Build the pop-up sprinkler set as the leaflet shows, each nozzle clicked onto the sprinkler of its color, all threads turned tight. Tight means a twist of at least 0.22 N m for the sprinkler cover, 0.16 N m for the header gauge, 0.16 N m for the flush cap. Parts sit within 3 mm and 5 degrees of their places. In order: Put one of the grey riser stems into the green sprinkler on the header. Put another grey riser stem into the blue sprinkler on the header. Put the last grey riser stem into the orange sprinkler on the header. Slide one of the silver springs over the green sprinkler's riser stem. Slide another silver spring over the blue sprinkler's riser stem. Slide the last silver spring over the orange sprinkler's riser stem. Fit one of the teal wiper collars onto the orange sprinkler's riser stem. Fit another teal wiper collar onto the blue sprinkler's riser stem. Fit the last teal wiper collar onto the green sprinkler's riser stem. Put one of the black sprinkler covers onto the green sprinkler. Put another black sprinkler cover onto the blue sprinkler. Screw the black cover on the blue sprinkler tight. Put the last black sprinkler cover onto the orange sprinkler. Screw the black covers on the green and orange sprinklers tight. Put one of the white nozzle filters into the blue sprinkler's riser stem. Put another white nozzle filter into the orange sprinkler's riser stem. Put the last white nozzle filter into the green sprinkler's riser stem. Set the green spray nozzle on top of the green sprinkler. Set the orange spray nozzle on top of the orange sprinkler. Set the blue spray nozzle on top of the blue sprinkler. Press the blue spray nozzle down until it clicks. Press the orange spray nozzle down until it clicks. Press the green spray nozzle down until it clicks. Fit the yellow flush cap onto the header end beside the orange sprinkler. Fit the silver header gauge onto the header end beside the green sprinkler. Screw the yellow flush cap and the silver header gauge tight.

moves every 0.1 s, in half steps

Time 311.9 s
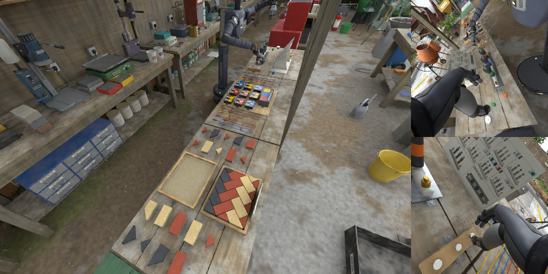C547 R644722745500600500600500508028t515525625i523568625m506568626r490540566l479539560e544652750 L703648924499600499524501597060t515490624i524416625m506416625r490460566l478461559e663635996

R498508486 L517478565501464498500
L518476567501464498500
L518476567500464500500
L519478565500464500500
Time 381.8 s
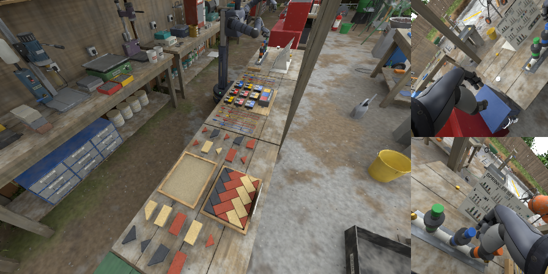C547 R674683836509600499592492461000t521544580i516556627m506543575r490540567l478538560e624649769 L712637953500600501431500573034t515478624i524429625m506429625r490460566l479461559e640630999

R489494504495500467500i501492498
R493500501495500467500
R496506500496500470500i501497499
R497506501497500477500
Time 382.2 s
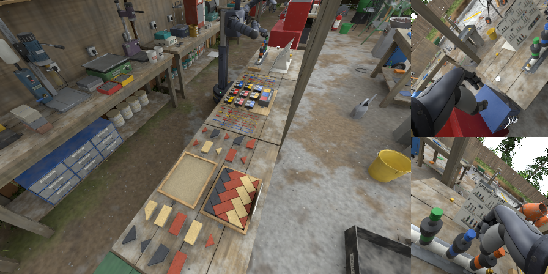C547 R674683836532595496587469462000t521544580i517549625m506543575r490540567l478538560e623651768 L712637953500600500431500573034t515478624i524429625m506429625r490460566l479461559e640630999

Ri500499500
hold
hold
hold
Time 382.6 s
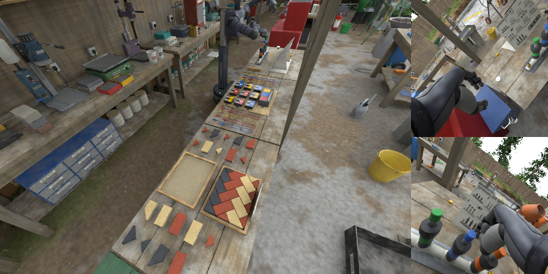C547 R674683836534594496586467462000t521544580i517548625m506543575r490540567l478538560e623652768 L712637953500600500431500573034t515478624i524429625m506429625r490460566l479461559e640630999

R502510501e502498501
R505516502
R505516502
R501514503
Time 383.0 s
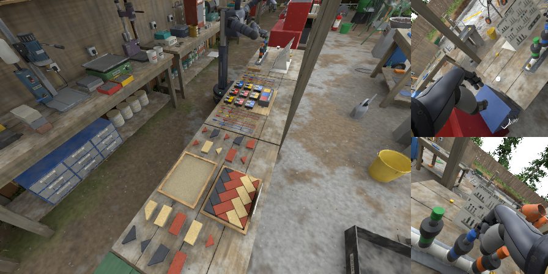C547 R674686837534594496586467462000t521544580i517548625m506543575r490540567l478538560e623652768 L712637953500600500431500572034t515478624i524429625m506429625r490460566l479461559e640630999

R499514502
R500512500
R498512499
R499514497
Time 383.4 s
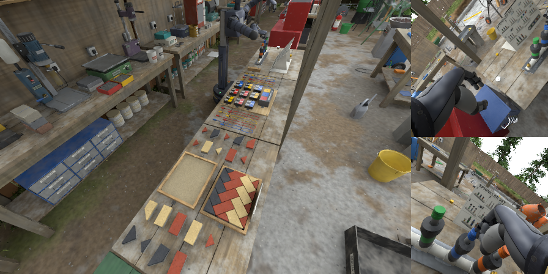C547 R674687837535594496586466462000t521544580i517549625m506543575r490540567l478538560e623653769 L712637953500600500431500573034t515478624i524429625m506429625r490460566l479461559e640630999

R501514498
hold
Ri500498499
hold
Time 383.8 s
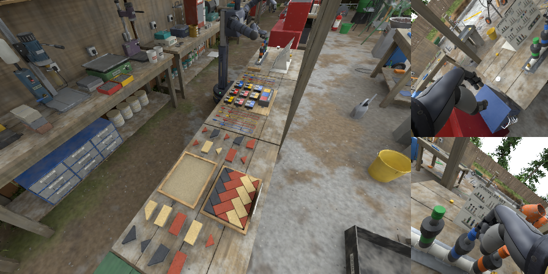C547 R674687837535593496586466462000t521544580i517550625m506543575r490540567l478538560e623654769 L712637953500600500431500573034t515478624i524429625m506429625r490460566l479461559e640630999

Ri501497499
R498506499i501494498
R496500498
Ri500496499
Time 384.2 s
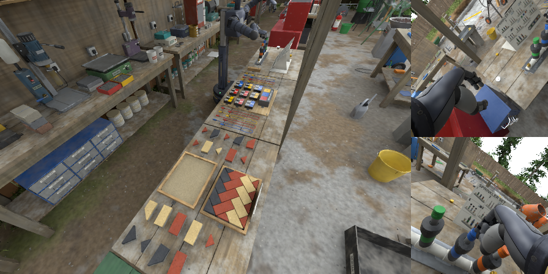C547 R674687837534594496586467462000t521544580i517547624m506543575r490540567l478538560e623653769 L712637953500600500431500573034t515478624i524429625m506429625r490460566l479461559e640630999

hold
R496506500i500499500
R496510500
R494516499
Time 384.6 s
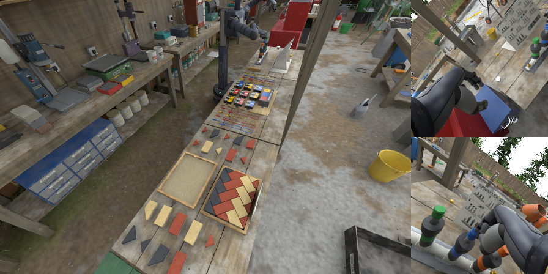C547 R674687837535594496586466462000t521544580i517549625m506543575r490540567l478538560e623654769 L712637953500600500431500573034t515478624i524429625m506429625r490460566l479461559e640630999

R495520498
R497526497
R497530497
R497532497
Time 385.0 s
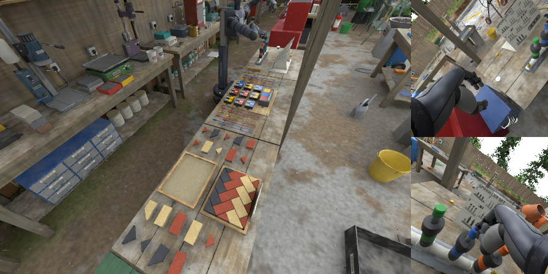C547 R673688837537593496585465462000t521544580i516553626m506543575r490540567l478538560e622655768 L711637953500600500431500573034t515478624i524429625m506429625r490460566l479461559e640630999

R497534497
hold
Ri502489496
Ri502487496
Ri502486495
R500530496i502485495
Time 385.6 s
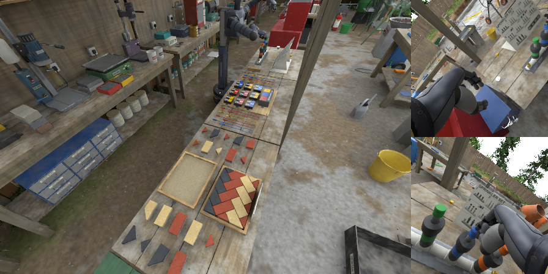C547 R673688837537593496585464462000t521544580i516554626m506543575r490540567l478538560e622655768 L711637953500600500431500572034t515478624i524429625m506429625r490460566l479461559e640630999

R498520495i502487496e498498499
R498510495500500509500i502487496e500494500
R503496497501500513500i502488495e505488502
R506488501503500519500i502489496
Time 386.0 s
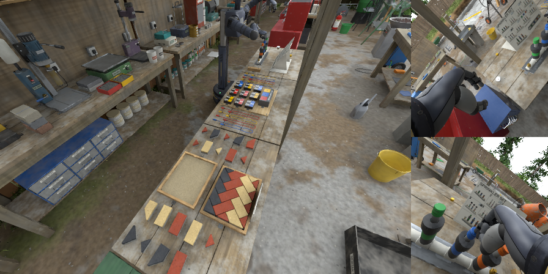C547 R673688837531595496587470462000t521544580i518542622m506543575r490540567l478538560e623653768 L712637953500600501431500573034t515478624i524429625m506429625r490460566l479461559e640630999

hold
R500498500500500504500i500502501
R500506500i499506502
R501510498i499504502
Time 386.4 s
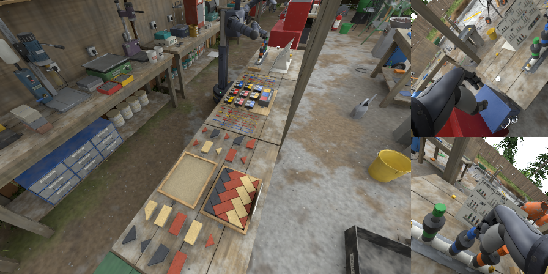C547 R673688837527596497589474461000t521544580i518544623m506543575r490540567l478538560e623652769 L712637953500600500431500573034t515478624i524429625m506429625r490460566l479461559e640630999

R499514497i499505502
R496516498i500501500
R496520498i499503501
R498522495
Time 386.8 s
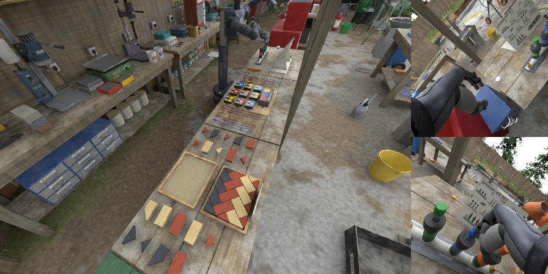C547 R673688837528596497588473461000t521544580i518545623m506543575r490540567l478538560e623653769 L711637953500600500431500572034t515478624i524429625m506429625r490460566l479461559e640630999

Ri499502501
R501522494
Ri499504501
Ri499506502
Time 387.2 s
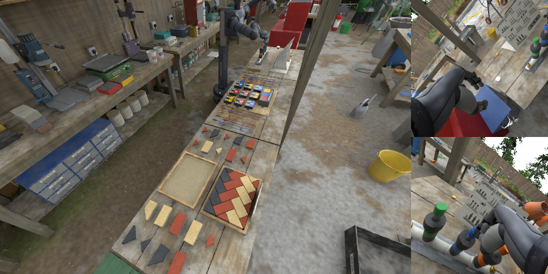C547 R673688837529596497588473462000t521544580i518545624m506543575r490540567l478538560e622654768 L711637953500600500431500572034t515478624i524429625m506429625r490460566l479461559e640630999

Ri499505502
R501520494
R501512494i499506502
R502504496
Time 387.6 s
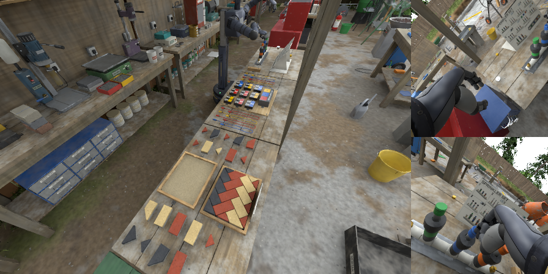C547 R673688837528596497588473462000t521544580i517547624m506543575r490540567l478538560e622654768 L712637953500600500431500573034t515478624i524429625m506429625r490460566l479461559e640630999

R502494496
R502482496e504484500
R501472498i500499500e505478498
R500470500i500497499e505478498
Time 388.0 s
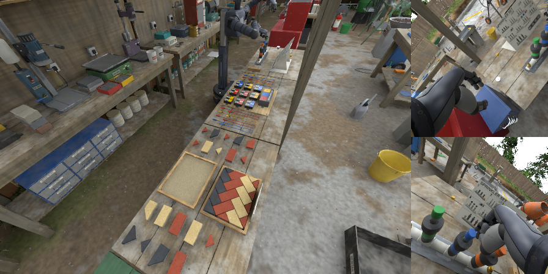C547 R673684837527596497588474461000t521544580i517550625m506543575r490540567l478538560e623651768 L712637953500600501431500573034t515478624i524429625m506429625r490460566l479461559e640630999

R499482502e504492502
R500494500e502496501
Ri500499500
hold
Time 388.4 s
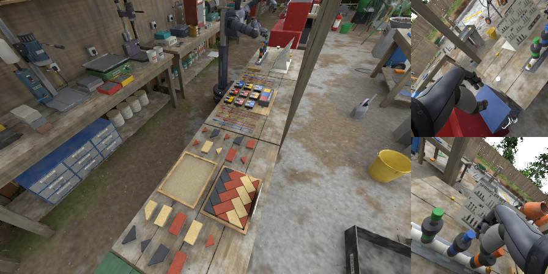C547 R673682837527596497589474461000t521544580i517549625m506543575r490540567l478538560e624649769 L712637953500600500431500573034t515478624i524429625m506429625r490460566l479461559e640630999

R496500494500502500500
R485500469500512500500
R471500443500524500500
R464502429500530500500e464498468
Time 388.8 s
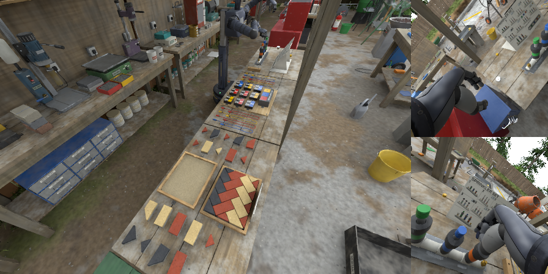C547 R669682828526596494583474451000t521544580i517547624m506543575r490540567l478538560e620650766 L712637953500600500431500573034t515478624i524429625m506429625r490460566l479461559e640630999

R463502426500530500500e463474466
R465504427500530500500e463454466
R469510433500530500500e466454469
R481518459499518502500e481470485
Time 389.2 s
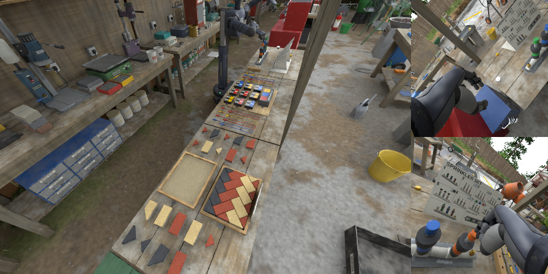C547 R662684813525596488570474434000t521544580i517547624m506543575r490540567l478538560e612642758 L712637953500600500431500573034t515478624i524429625m506429625r490460566l479461559e640630999

R493522486499506502500e495490496
R499516497e502498501
R502510501
R499508502
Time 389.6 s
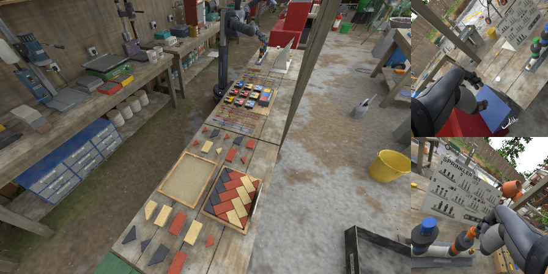C547 R662687812524596488570474433000t521544580i517547624m506543575r490540567l478538560e611641757 L712637953500600500431500573034t515478624i524429625m506429625r490460566l479461559e640630999

R497514501
R496518498
R497524497
R496526498
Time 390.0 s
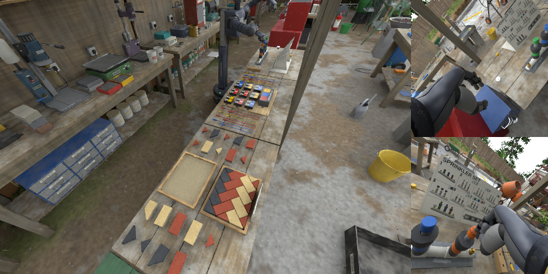C547 R661687812526596488569473433000t521544580i517549625m506543575r490540567l478538560e611642757 L712637953500600500431500573034t515478624i524429625m506429625r490460566l479461559e640630999

R496528498
hold
R499526497
hold
hold
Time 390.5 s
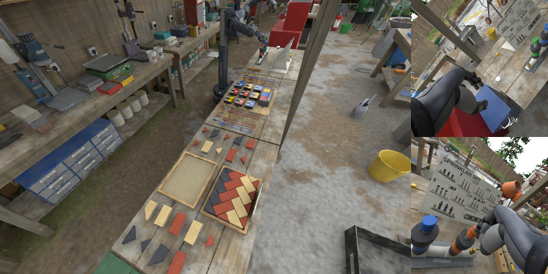C547 R661688812526596488569472433000t521544580i517549625m506543575r490540567l478538560e611643757 L711637953500600500431500573034t515478624i524429625m506429625r490460566l479461559e640630999

R499514497
R501504498
R501494498i500498499e502488501
R500484500e505470502
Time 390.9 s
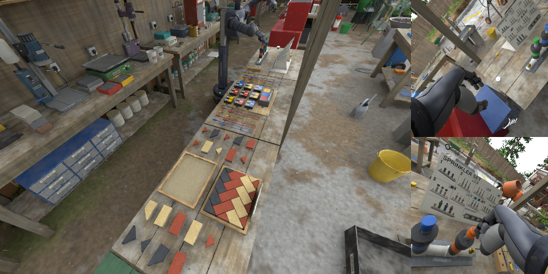C547 R661687812524596488570474433000t521544580i518546624m506543575r490540567l478538560e611641757 L712637953500600501431500573034t515478624i524429625m506429625r490460566l479461559e640630999

R499474502e506458501
R499470502e504452502
R500480500 Le497498501
hold
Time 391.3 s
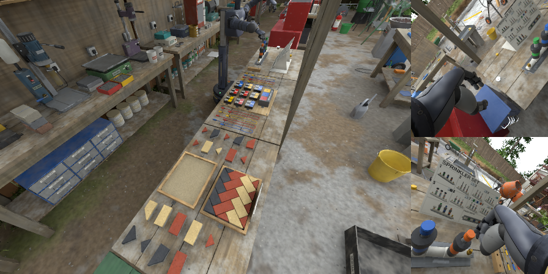C547 R661683812524596488570474433000t521544580i518545623m506543575r490540567l478538560e612633758 L712637953500600500431500573034t515478624i524429625m506429625r490460566l479461559e640630999

hold
hold
R497514503e506492505
R495526506e512488508
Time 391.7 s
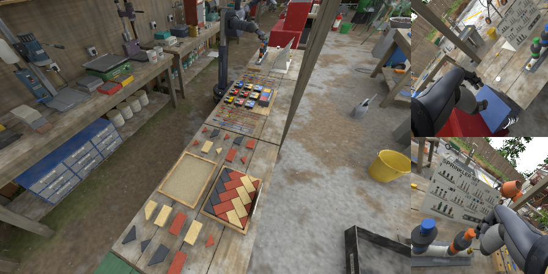C547 R661685813524596488570474433000t521544580i518545623m506543575r490540567l478538560e612633758 L712637953500600500431500573034t515478624i524429625m506429625r490460566l479461559e640630999

R498526505e510496507
R499520502e505504502
R499514497
R499512497
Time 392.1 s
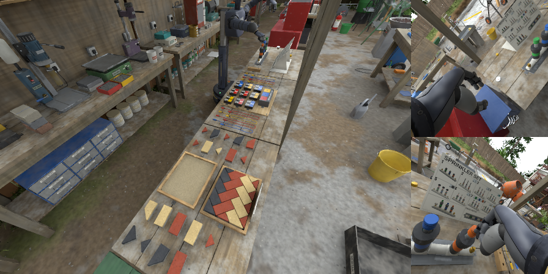C547 R661688813525596488570474433000t521543580i518545623m506543575r490540567l478538560e614633759 L712637953500600500431500573034t515478624i524429625m506429625r490460566l479461559e640630999

R496514498
R495520498i500501501
R495524498
R495528496i499503501
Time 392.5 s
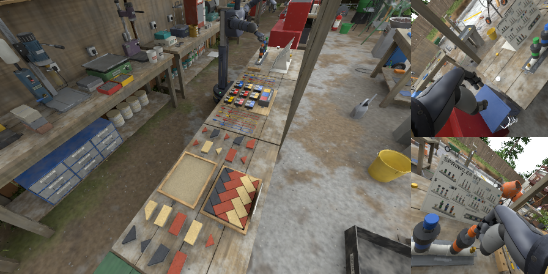C547 R660688813526596488569472433000t521544580i518546624m506543575r490540567l478538560e613634759 L711637953500600500431500572034t515478624i524429625m506429625r490460566l479461559e640630999

Ri499504501
R496530494
hold
hold
R500518496i499503501
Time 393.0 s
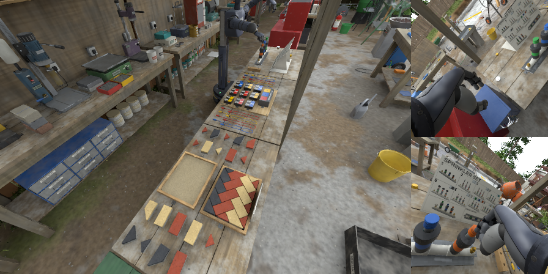C547 R660688814527596488569472434000t521544580i517547624m506543575r490540567l478538560e613634759 L711637953500600500431500572034t515478624i524429625m506429625r490460566l479461559e640630999

R502506496i500502501
R504494495
R503484497i500502501e500478500
R504472502i499500500e504462506
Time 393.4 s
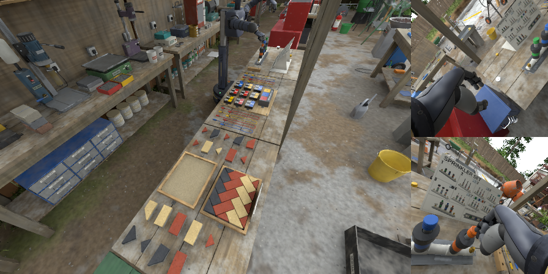C547 R661687813524596488570474433000t521544580i517550625m506543575r490540567l478538560e613632759 L712637952500600501431500573034t515478624i524429625m506429625r490460566l479461559e640630999

R502470505i500499500e504454506
R501480503i500498499e500468504
hold
hold
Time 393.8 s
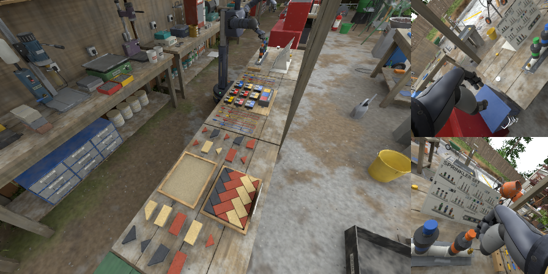C547 R661682814524596488570474433000t521544580i517548624m506543575r490540567l478538560e614625760 L712637953500600500431500573034t515478624i524429625m506429625r490460566l479461559e640630999

hold
R515500531500496500500e533480528
R530500564500490500500e562468557
R538500576500490500500e567462565
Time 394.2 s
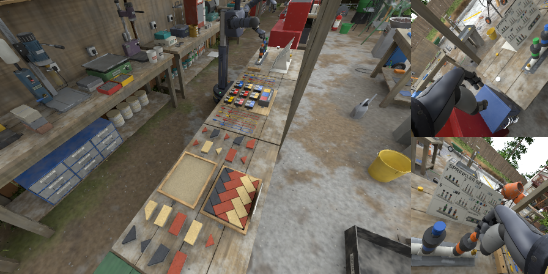C547 R664682820525596489572474436000t521544580i517548624m506543575r490540567l478538560e621621766 L712637952500600501431500573034t515478624i524429625m506429625r490460566l479461559e641630999

R539500575500490500500e559472564
R536500571500488500500e551484562
R535500568500488500500
R535498568501490498500
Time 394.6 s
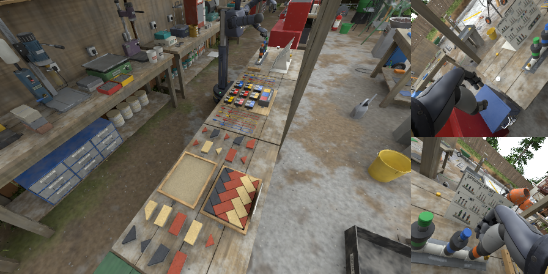C547 R673682836525596490577474442000t521544580i517548624m506543575r490540567l478538560e632618780 L712637953500600501431500573034t515478624i524429625m506429625r490460566l479461559e640630999

R536500571501490498500
R537500574500488500500e534502555
R537500574500488500500e531500558
R536502571500490500500e529512553
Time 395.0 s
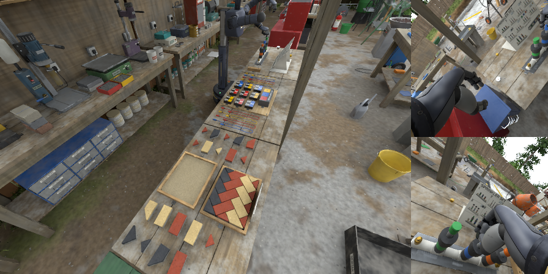C547 R681682853526596492582474449000t521544580i517548624m506543575r490540567l478538560e640619793 L712637953500600501431500573034t515478624i524429625m506429625r490460566l479461559e640630999

R532508565503490499500e526540545
R519516540e517550521
R507522510e507542508
R501518498e502528496
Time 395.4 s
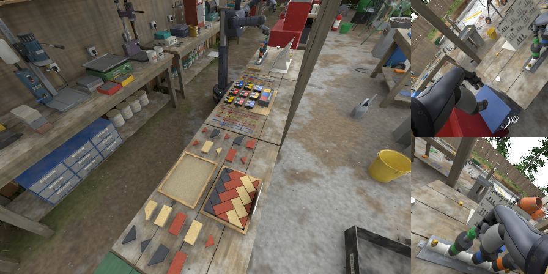C547 R685685862526596494584474452000t521544580i517548624m506543575r490540567l478538560e644627799 L712637953500600500431500572034t515478624i524429625m506429625r490460566l479461559e640630999

R499510497e501524498
R496512498i499503501e501520498 Le500502500
R497516497
R497520497499500502500i500502501
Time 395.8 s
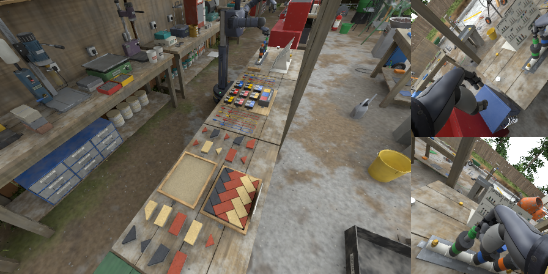C547 R685686862528596495584473452000t521544580i517551625m506543575r490540567l478538560e644631798 L712637953500600500431500573034t515478624i524429625m506429625r490460566l479461559e640630999

R498524495
R496528494i500499500
R499530493i500496499
R499530493i501494498
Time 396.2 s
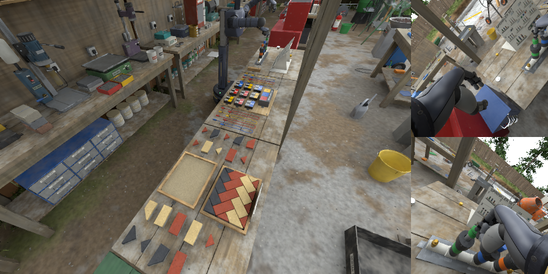C547 R685687862529596495583472452000t521544580i517551625m506543575r490540567l478538560e644631798 L711637953500600500431500573034t515478624i524429625m506429625r490460566l479461559e640630999

Ri501494498
hold
Ri501495498
hold
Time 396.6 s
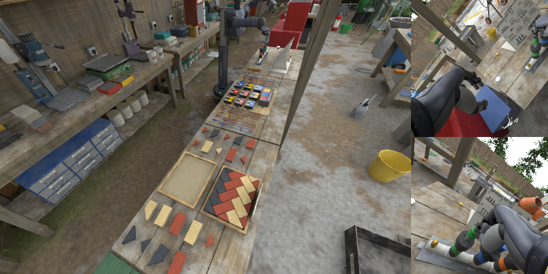C547 R685687862529595495583472452000t521544580i517548625m506543575r490540567l478538560e644631798 L711637953500600500431500572034t515478624i524429625m506429625r490460566l479461559e640630999

R495530496
R495532498
R493534497i500496499
R493536497e501530498
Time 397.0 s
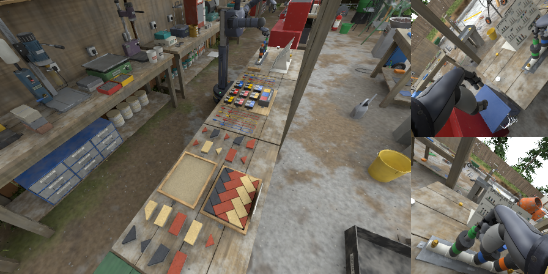C547 R685687862530595495583471452000t521544580i517550625m506543575r490540567l478538560e644632798 L711637953500600500431500573034t515478624i524429625m506429625r490460566l479461559e640630999

Ri500495498
Ri501492497
hold
Ri501492497
hold
R494538493i501492497
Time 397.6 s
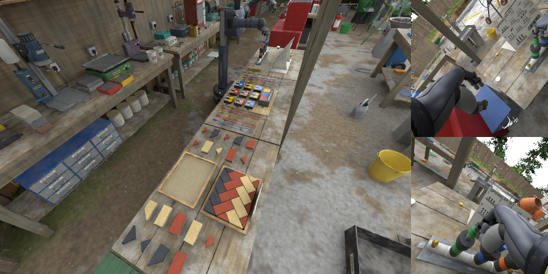C547 R685687862530595495583471452000t521544580i517551625m506543575r490540567l478538560e644633798 L711637953500600500431500573034t515478624i524429625m506429625r490460566l479461559e640630999

R494540493
R495544491i501491497
R493546490
R495540491i501490496
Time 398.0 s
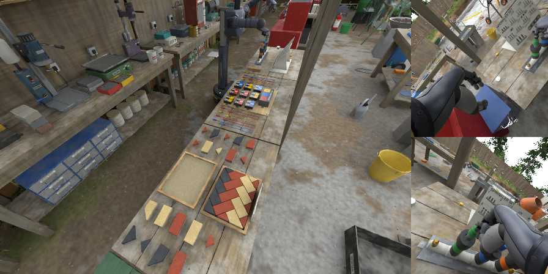C547 R684688862531595495583471452000t521544580i517550625m506543575r490540567l478538560e644634798 L711637953500600500431500572034t515478624i524429625m506429625r490460566l479461559e640630999

hold
hold
Ri502490496
R495538491
R496528494i502489496
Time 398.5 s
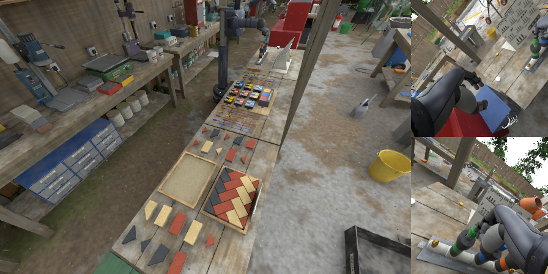C547 R685688862530595495583471452000t521544580i517549625m506543575r490540567l478538560e644634798 L711637953500600500431500573034t515478624i524429625m506429625r490460566l479461559e640630999

R500516496
R503502497
R503488499
R502468501i501493496
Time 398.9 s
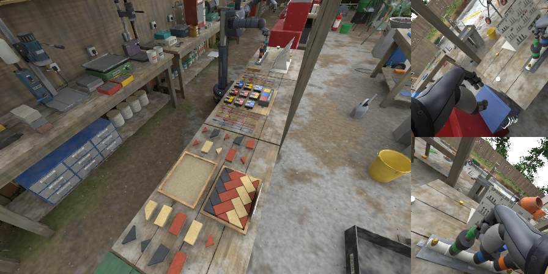C547 R685687862527596494584474452000t521543580i518542623m506543575r490540567l478538560e644634798 L712637953500600501431500573034t515478624i524429625m506429625r490460566l479461559e641630999

R499456502i499503501
R500470500i499506502
Ri498508504
Ri499503501
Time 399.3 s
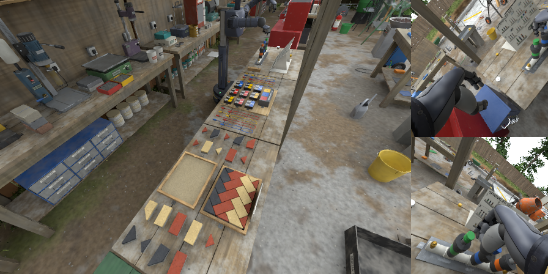C547 R685681862527596494584474452000t521544580i517546624m506543575r490540567l478538560e644631797 L712637953500600500431500573034t515478624i524429625m506429625r490460566l479461559e640630999

Ri500502501
hold
Ri500502501
Rt500501502i499503501
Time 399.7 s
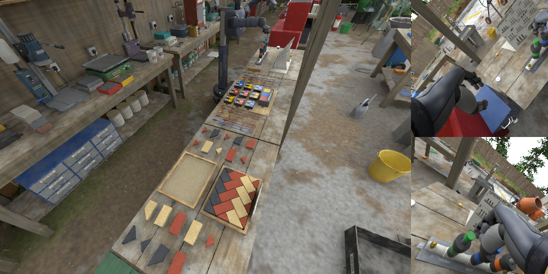C547 R685681862526596494584474452000t521544580i518548625m506543575r490540567l478538560e644631797 L712637953500600500431500573034t515478624i524429625m506429625r490460566l479461559e640630999

Rt499498517i499517504m500501511
Rt496481538i501538504m499512532
Rt495458541i505549500m499541547l501501500
Rt495448524i506539496m501555536
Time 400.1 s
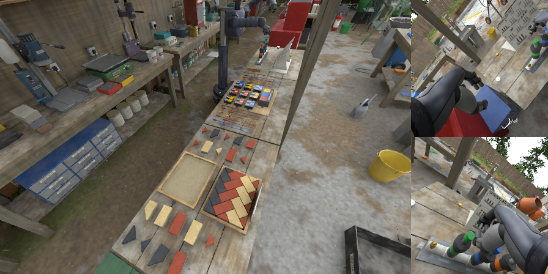C547 R686681862526596494584474452028t518527618i518583629m505556609r490540567l478539560e644631797 L712637953500600500431500573034t515478624i524429625m506429625r490460566l479461559e640630999

Rt498464506i506523495m501545516
Rt499481497i503510497m501527502
hold
hold
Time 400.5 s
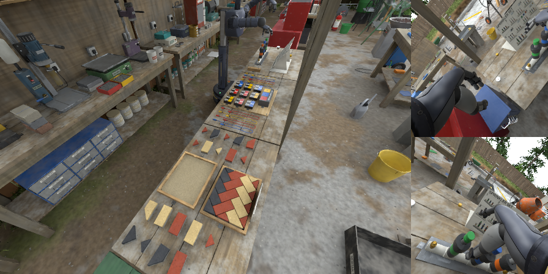C547 R686681862526596494584474452096t515489623i523603625m506605625r490540567l478539560e644631797 L712637953500600500431500573034t515478624i524429625m506429625r490460566l479461559e640630999

hold
Rt500499500
hold
B500500501
B500500508
B500500519
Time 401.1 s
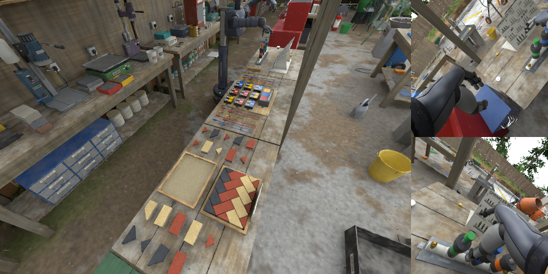C547 R686681863527596494584474453096t515488623i523603625m506606625r490540567l478539560e645631798 L711637954500600501431500572034t515478624i524429625m506429625r490460566l479461559e639630999

R499500502 L499500502 B500500532
B500500543
R498500504 L498500505 B500500552
R498500504 B500500559
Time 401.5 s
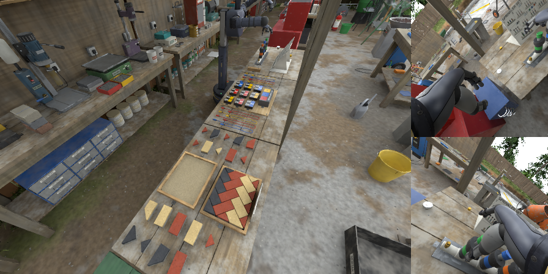C547 R688681877527596498589474464096t515488623i523603625m506606625r490540567l478539560e655631807 L702637970500600501422500563034t515478624i524429625m506429625r490460566l479461559e624630999

L497500501 B500500566
R500500500500498500500 B500500571
Re499492497 B500500575
B500500576
